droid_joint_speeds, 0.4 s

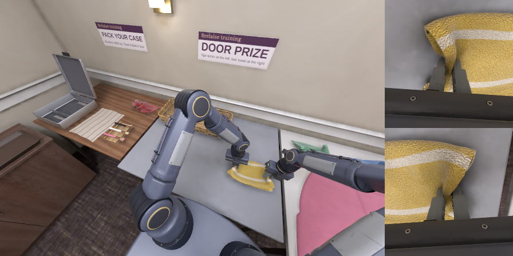R joints 6 44 5 99 -24 40 9, 479 -182 825, -2 15 -99, 12 -98 -15, 11. L joints -17 54 8 98 -31 36 55, 457 -14 825, 2 -16 -99, 13 -98 16, 11. Torso joints 506. Base. Camera 43 38 1518, 59 33 -74, 49 -87 0

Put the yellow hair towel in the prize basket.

[-0.08, -0.34, 0.11, -0.14, 0.15, 0.49, -0.04, 0.96, 0.03, -0.34, 0.21, -0.15, 0.14, 0.52, -0.12, 0.95, 0.001, 0.000, 0.000, 0.000]
